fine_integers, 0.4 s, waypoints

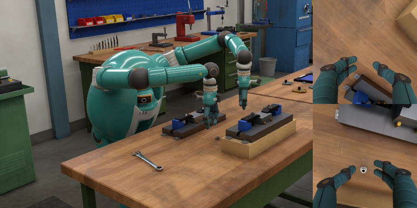R 574 -50 68, -1 -2 -100, -29 96 -1, 41, tips 0 -30 145, 12 29 147, -12 28 146. L 560 235 80, 0 0 -100, 59 -81 0, 36, tips 0 27 146, 12 -26 147, -12 -26 147. Base. Camera 1601 -1388 665, -68 67 -28, 71 70 -5
57435,-4988,6780,4625,-30948,230,4149,0,-2997,14549,1151,2876,14673,-1152,2848,14644,55990,23464,7977,-29836,-9782,46,3622,0,2710,14561,1152,-2599,14689,-1151,-2645,14703,0,0,0

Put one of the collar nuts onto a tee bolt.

60833,-4765,5253,11512,-29148,187,4151,0,-3076,14513,1151,2887,14666,-1152,2845,14637,55992,23462,7988,-29842,-9783,51,3644,0,2755,14526,1151,-2658,14625,-1152,-2634,14709,0,-3,0
